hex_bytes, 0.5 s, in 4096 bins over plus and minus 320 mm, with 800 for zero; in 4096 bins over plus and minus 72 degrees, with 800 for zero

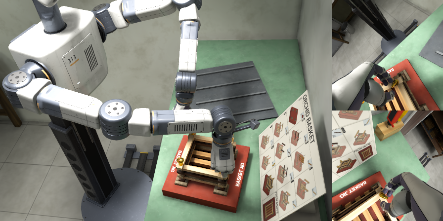R 76 995 719, -11 88 46, 6 47 -88, 18, tips 15 30 125, 23 63 125, 7 63 126, -10 40 66, -21 39 59. L -29 996 911, 44 88 -17, 87 -47 -17, 18, tips 15 -30 125, 24 -63 125, 6 -64 126, -10 -40 66, -21 -39 59. Base. Camera 1198, -9 70 71, 99 12 0

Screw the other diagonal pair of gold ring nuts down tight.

80F84087C7EE7B4778D108008008008008008008008008008008008008008008008057C187C7FC850776D02800800800800800800800800800800800800800800800800800800
